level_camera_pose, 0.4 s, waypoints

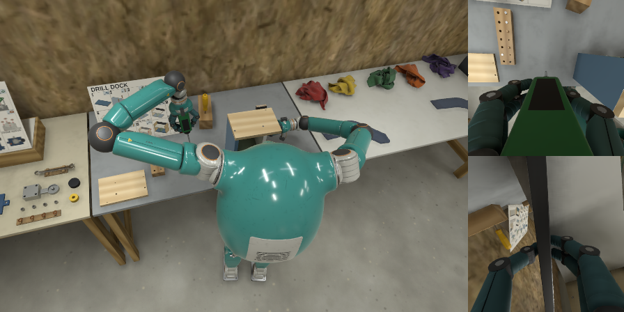R 205 1099 961, -97 -1 -24, 23 -34 -91, 9, tips 0 -14 144, 12 12 146, -12 12 145. L -136 931 814, 9 100 2, 95 -10 28, 35, tips 0 26 144, 12 -26 146, -12 -25 146. Base. Camera 1235, 5 81 58, 100 -7 0
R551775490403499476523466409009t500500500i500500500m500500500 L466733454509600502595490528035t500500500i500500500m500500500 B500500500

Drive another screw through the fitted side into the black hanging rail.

R551775490403499476523467409000t500539472i500465478m500469482 L445747448509600502596491528020t500457475i500535484m500535484
